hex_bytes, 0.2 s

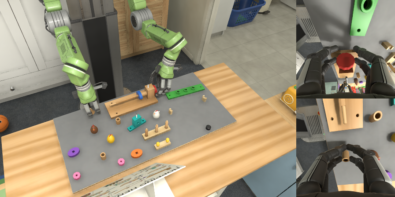R -228 812 651, 9 99 4, 35 1 -94, 0, tips 18 -3 146, 18 8 146, -18 16 146, -18 -16 146. L 63 817 783, -27 95 -19, 40 -7 -91, 36, tips 18 26 147, 18 -26 146, -18 -30 147, -18 30 147. Base. Camera 869, 2 75 66, 100 -2 0

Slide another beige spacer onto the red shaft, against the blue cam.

8588077BC805A837D6FFF8007DD80E80082C8138008358158007CF813800800800800800800B64800800800800800800800800800800800800800800800
